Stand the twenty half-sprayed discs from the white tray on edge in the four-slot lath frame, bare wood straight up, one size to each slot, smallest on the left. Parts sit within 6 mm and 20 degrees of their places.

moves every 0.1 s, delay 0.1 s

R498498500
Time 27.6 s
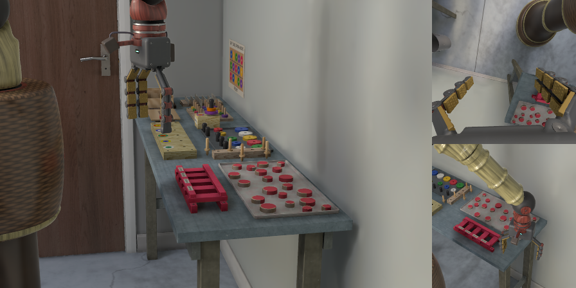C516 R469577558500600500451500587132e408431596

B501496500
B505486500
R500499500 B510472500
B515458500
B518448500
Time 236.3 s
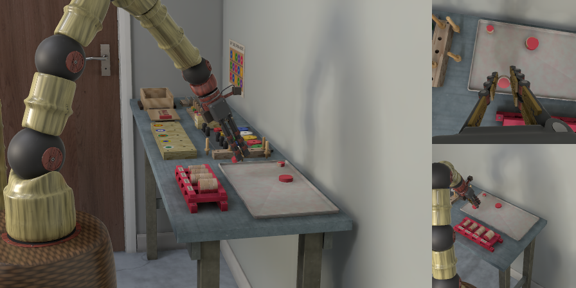C516 R517632704548587509536490407027e432505635

R484493485500494485500
R483493485501494484500
R481493484501495482500
R478493482501495480500e482502493
R474492478502495476500
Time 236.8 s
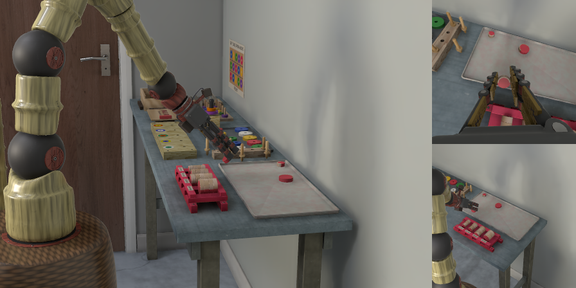C516 R508630697569571516542479411027e421503627

R470492474504495473500
R465492472506497472500
R463492470507499472500
R462493469509503473500
R461495467511505476500
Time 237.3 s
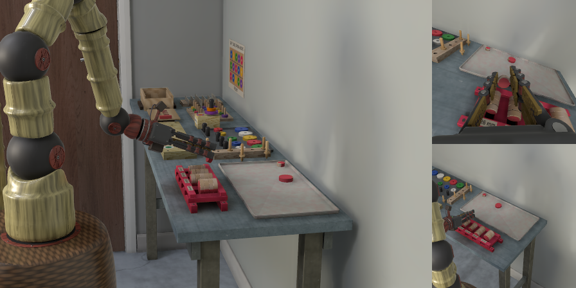C516 R492626684591533525536468412027e413508628

R465499470511506481500
R472505474509505486500
R484510484506504492500
R494511493
R500507497
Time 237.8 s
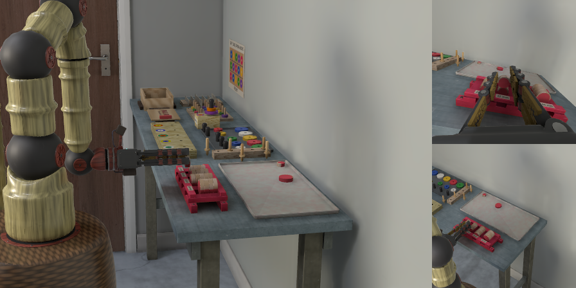C516 R476628672598501522521475406027e407524644

R501502498
hold
hold
R502502500
R505505501
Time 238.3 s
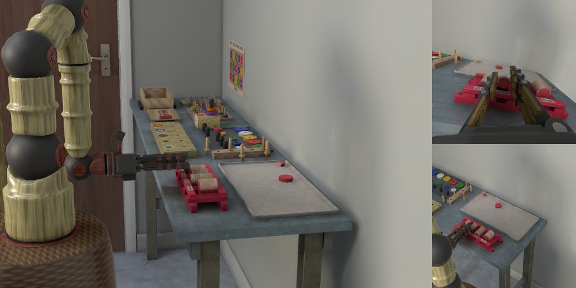C516 R477630672598500520520475405027e407526647

R505507500
R502508498
R499508498
R499507499e500507504
R500504499
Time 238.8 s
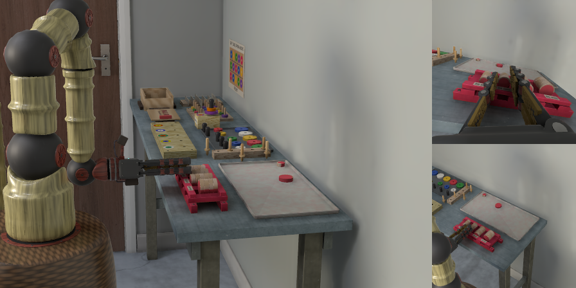C516 R478634672598500520520475405027e409530650

R500501498500500500510
R499499499500500500507
R499499499
hold
hold
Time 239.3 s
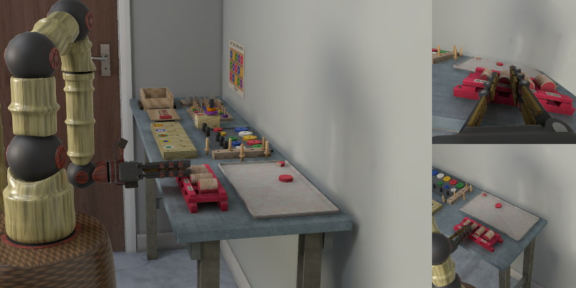C516 R478636672598500520520475405028e409531651

hold
hold
hold
R500493499
R501486500502500501500
R508479505508501504500
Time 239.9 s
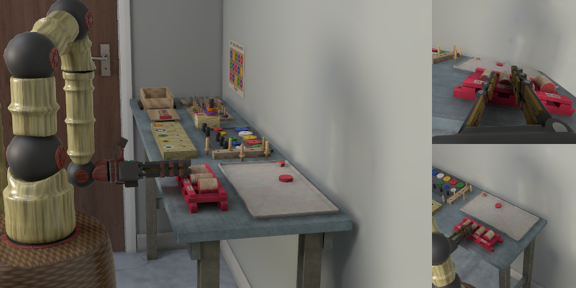C516 R478635672598501520520475405035e409531650

R518477512517501509500
R533481523530503517500
R544487532540506525496
R549493536545510529500
R548496536545513531500
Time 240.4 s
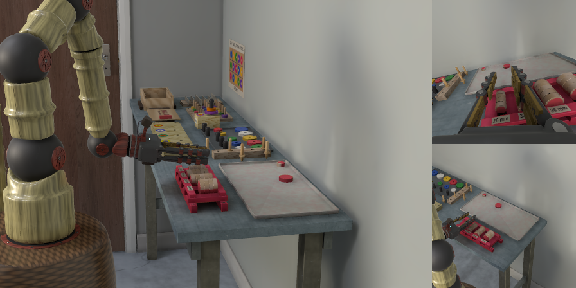C516 R493627683597519518513525404035e412518635

R546499534544518532500
R544500533542522533500
R540503531539526533500
R538503529535528531500
R534503525530529527500
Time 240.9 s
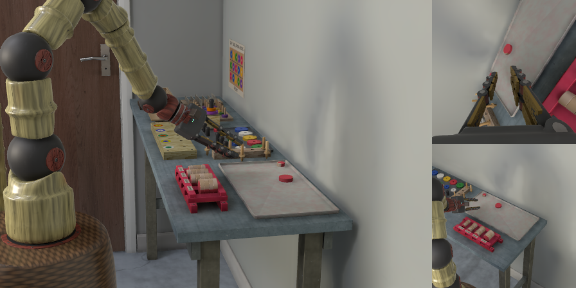C516 R516628700581558511453574451031e420512630

R530503522525529524500
R527503520522529523500
R527504519520530522500
R528505519519534522500
R528507520517538523500
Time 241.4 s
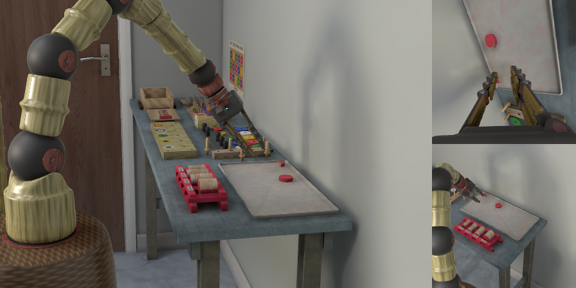C516 R532630712554584503417553516031e436514640

R528507521515540523500
R527508520513539522500
R526508517511538520500
R524508515509536518500
R520508512506532516500
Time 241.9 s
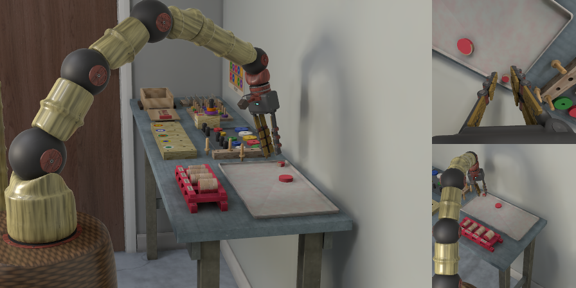C516 R546635722519598498438513577031e459531652

R515508510504526513500
R511508506502519509500
R507507504501513505500
R503504501
R500500499501502501500
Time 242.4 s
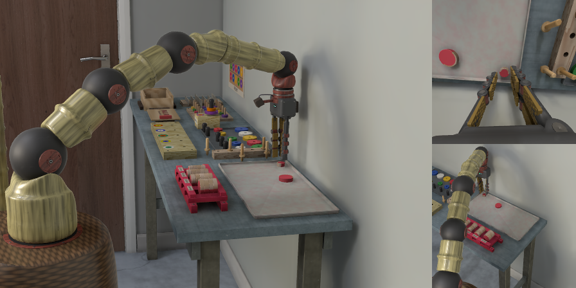C516 R553640727500600499470501595031e474551658

hold
R499498498500500500500
hold
hold
R499501498500512500500
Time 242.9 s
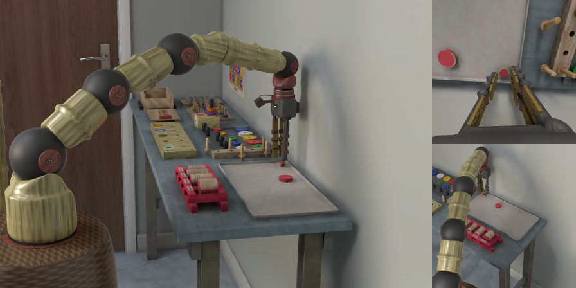C516 R553640727500600499470500595031e474553659

R499503498500523500500
R499505498500521500500
R499505499500511499500
R499506499500504499500
R499507498
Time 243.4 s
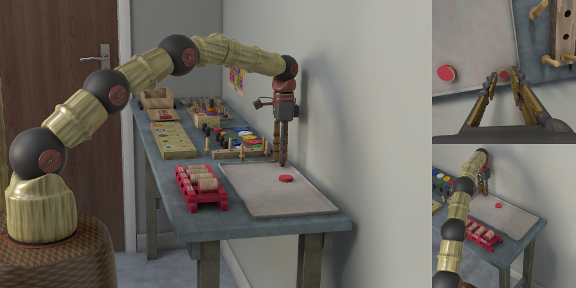C516 R553643727500600499495501600031e475553659

R500506495
R500502493
R500498492501500500500
R499497493501501500500
R497498496500504500500
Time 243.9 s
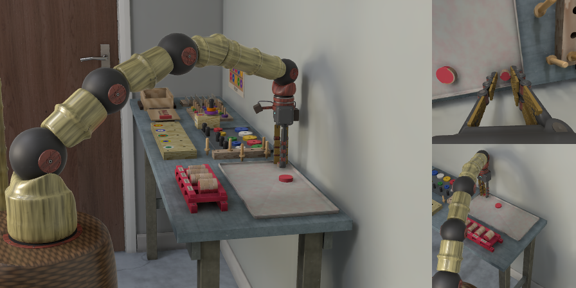C516 R553645725500600500496500600031e474552658

R495498500500507500500
R493498502500512500500
R492498501500516500500
R492498500500515500500
R494498500500511500500
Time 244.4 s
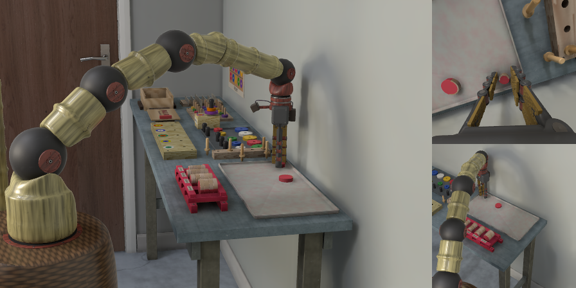C516 R551645725500600499515501599031e473550658

hold
R499498499500502500500
hold
hold
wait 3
R499497498
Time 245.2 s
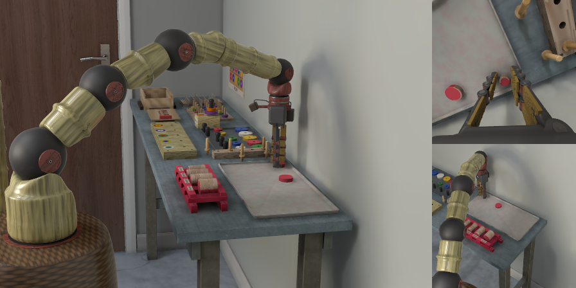C516 R550645726500600499522501598031e472550658

hold
hold
hold
R499498499501498500500
R499498500501496500500
R499499500
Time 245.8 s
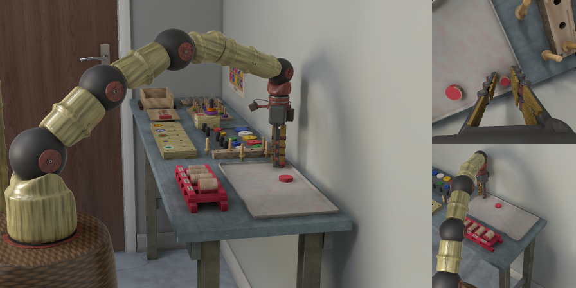C516 R550645726500600500521500598031e472549658

R499501499500498500491
hold
hold
hold
hold
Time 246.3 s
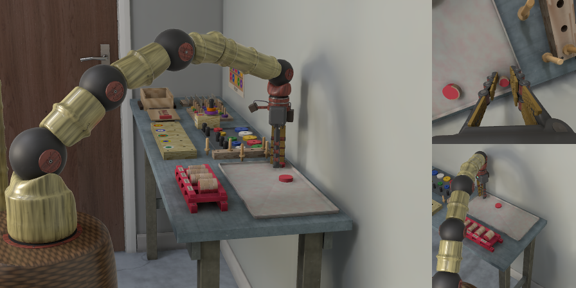C516 R550645726500600500517500598025e472550658

hold
R500498499500500500490
R500498499500500500490
R499498499500500500490
R499498498
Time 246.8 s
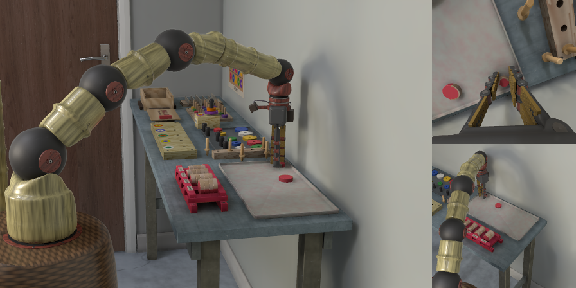C516 R550645726500600500517500598022e472550658

hold
hold
hold
R499492499
R498486499500499500500
R495482497500491497500
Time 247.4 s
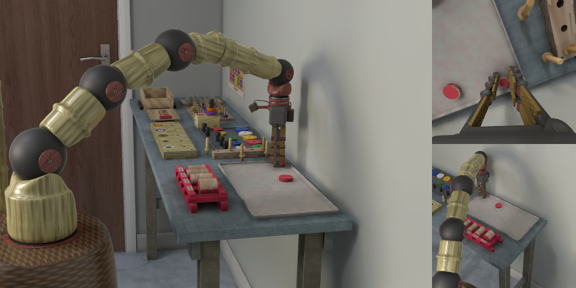C516 R550645726500600499517501598022e472550658

R491485494500481494500
R485486491499468490500
R480487489497458487500
R477487487494452484500
R476489486491450483500
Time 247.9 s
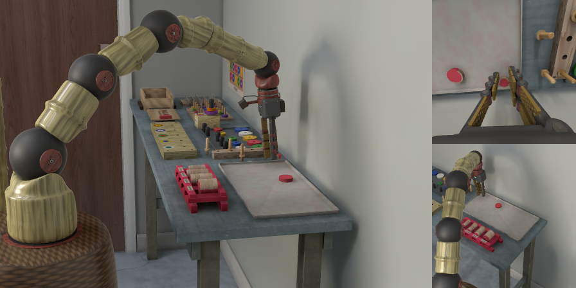C516 R544638723513599501476502597022e462535653

R476490486488450482500
R475491486486451481500
R474491485484452480500
R473491485482454480500
R474491485480457480500
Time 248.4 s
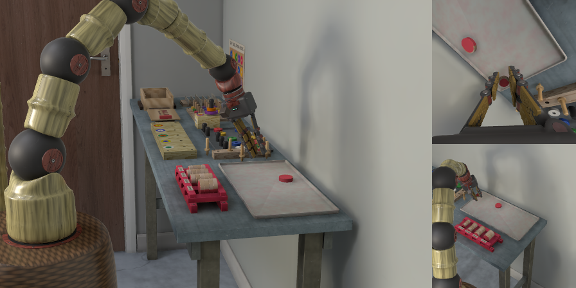C516 R532634717543590505417537541022e442518644

R475492486479461480500
R476493486478464479500
R476493485477466478500
R474493484475467477500e478497491
R472493483472468475500
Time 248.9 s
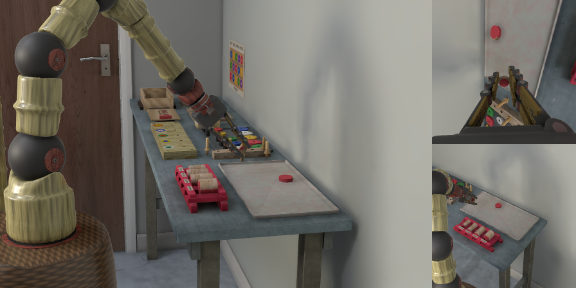C516 R519631710567573513434566465022e427512635

R469493483469470472500
R465495481466471469500
R462494479464474467500
R460494477463479466500
R457495476463485466500
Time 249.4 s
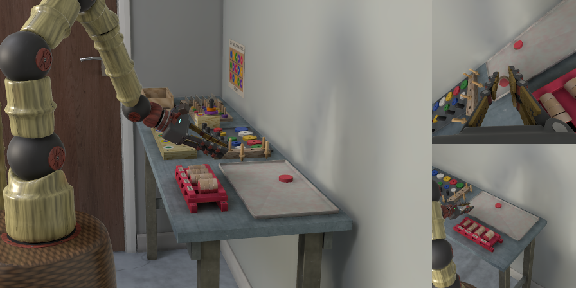C516 R502628701587544522499546411022e416512631

R454497475463490467500
R454499474467495470500
R457502475473499475500
R467507480481502483500
R479510486489503490500
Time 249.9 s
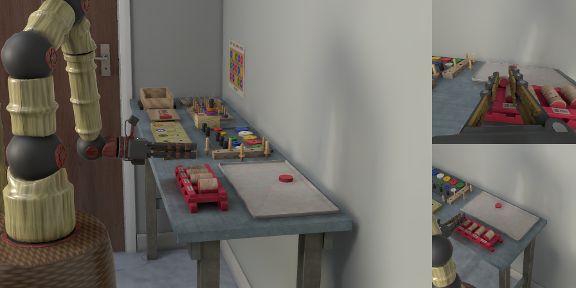C516 R479628689597508523524481405022e407522645

R491507492495502495500
R497502496
hold
hold
R500499499
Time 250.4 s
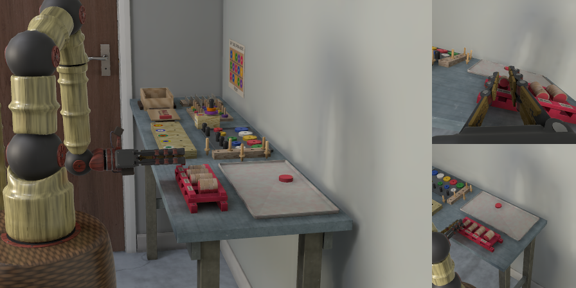C516 R473631685598501521520469407022e404528652

hold
hold
R501500500
hold
R500499499
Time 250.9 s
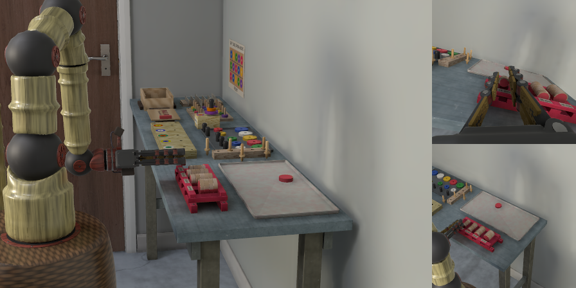C516 R474632686598501521520469407022e404528652

hold
hold
R501501498
R503503498499500500500
R504503499
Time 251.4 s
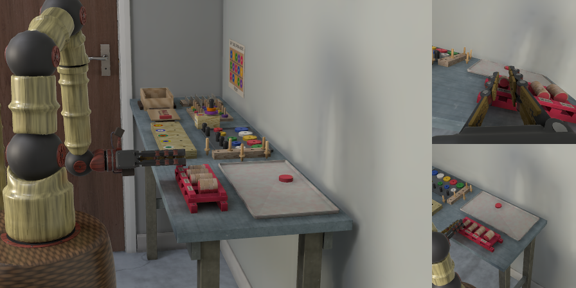C516 R474632685598501521520469407022e405528653

R505501499
R503502499
R501504499
R499505499
R499504499
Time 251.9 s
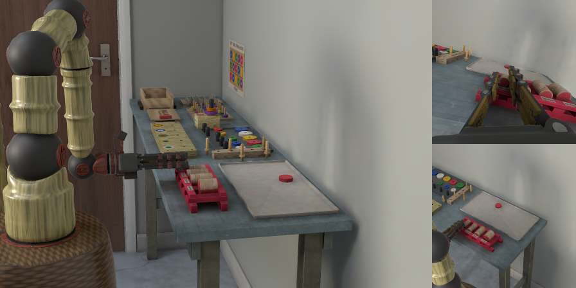C516 R476635685598501521520468407022e406530654

R500502499
R500500499500500500510
R500499499500500500508
hold
hold
hold
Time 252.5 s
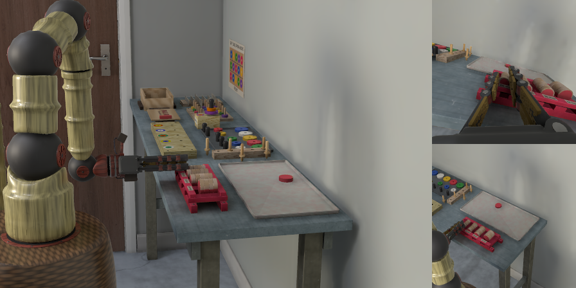C516 R476636686598501521520468407022e406532656

hold
hold
hold
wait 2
R499498498
hold
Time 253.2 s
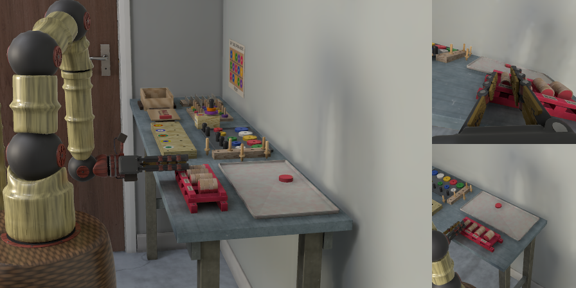C516 R476636686598501521520468407030e406532656

hold
hold
R500492498
R501486498502500501500
R505479499510500504500
R512476500520500507500
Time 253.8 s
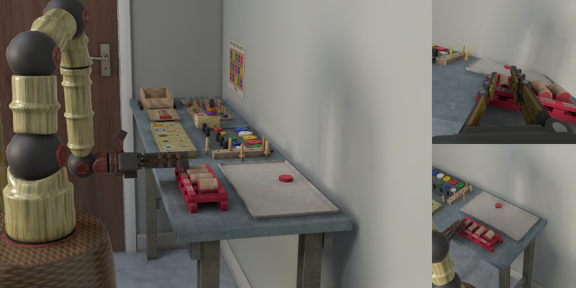C516 R476633685598502521520470407030e406529653

R522478501535501513500
R529484502547503519516
R532489502553505523500
R532493503554508525500
R531496503553511526500
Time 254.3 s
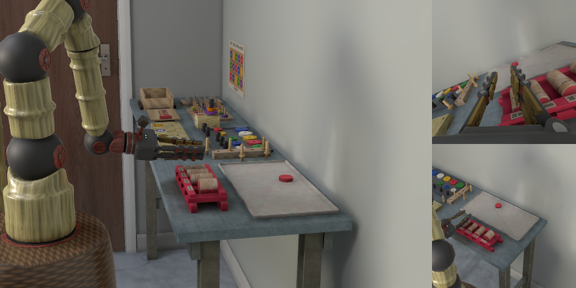C516 R489625687596515521513544411031e410518636

R530497503552515527500
R530498503550518527500
R530499503549522527500
R529501503548525526500
R529501503546528526500
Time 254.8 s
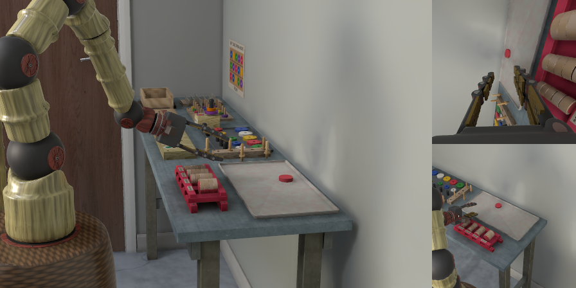C516 R505625689589542517461590483046e412513621

R528501502544532526500
R528501502542534525500
R527502503539537523500
R526503503537539522500
R525503503534541521500
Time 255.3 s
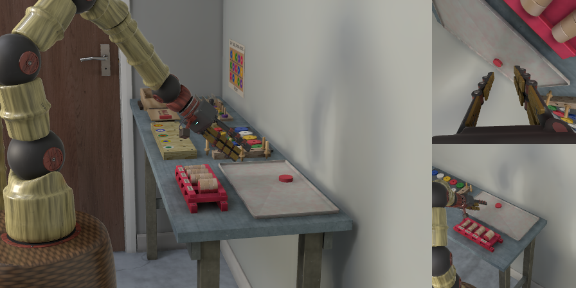C516 R519627691573568509448547571046e419512621

R525504501532542520500
R525504502530544520500
R525505502528547519500
R525505503525549519500
R524506502523551518500
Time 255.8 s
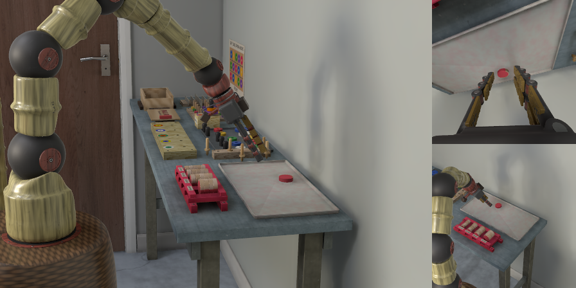C516 R533630693549587502515489598046e433512628

R525506502521553517500
R525507502518554517500
R525508502515554517500
R524509502512554516500
R522509501509550514500
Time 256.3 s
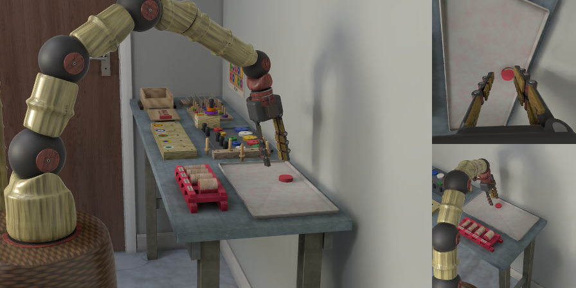C516 R546634695519598498591483537046e453523636

R520509500506545512500
R515509500504535510500
R510509500502524507500
R504505499501512503500
hold
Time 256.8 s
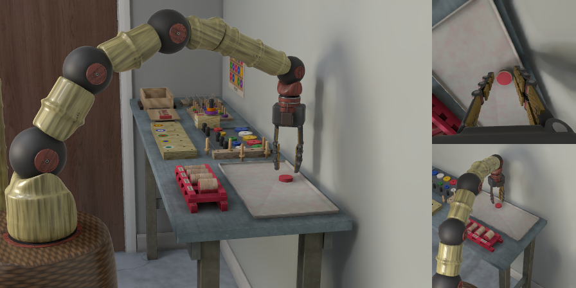C516 R555640696500600499597500474046e470536640

hold
R499498499500500500500
R500499499
R500502499
R500505499
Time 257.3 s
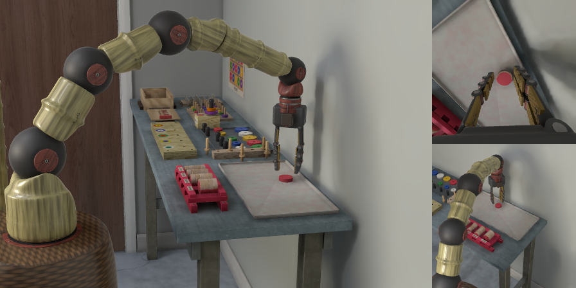C516 R555640695499600500596500472046e471537640

R500509499
R500511499
R499509499500500500493
R499504499
hold
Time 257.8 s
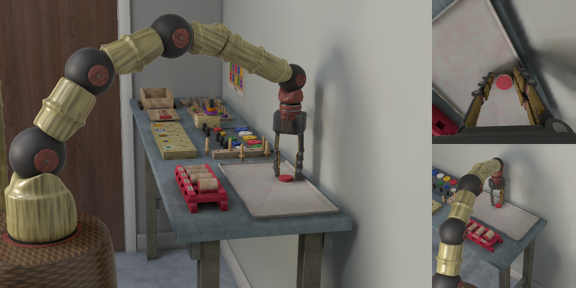C516 R555645696499600499596500472046e472539641

hold
hold
hold
hold
R499499499500500500497
